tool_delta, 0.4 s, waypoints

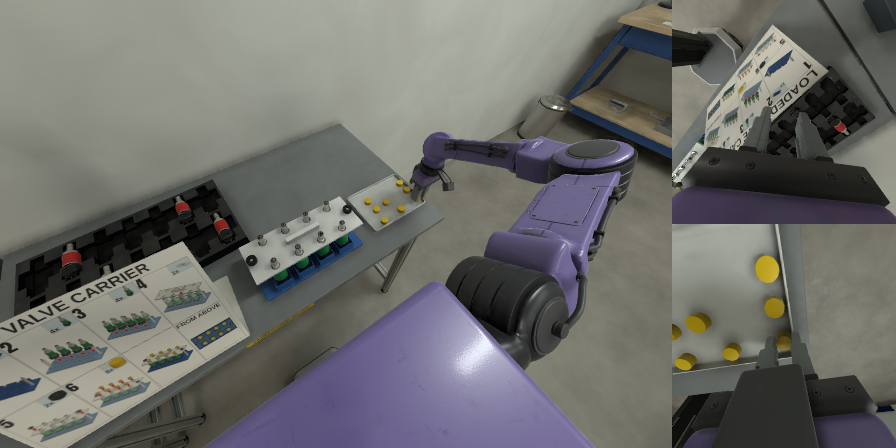R 292 640 555, 0 100 1, 83 0 56, 22. L -576 338 46, 0 100 0, -92 0 39, 36. Base. Head -33 56. Camera 668, 0 83 56, 100 0 0

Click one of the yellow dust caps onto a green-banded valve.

R502487500500500500478 L499500500 B500500500
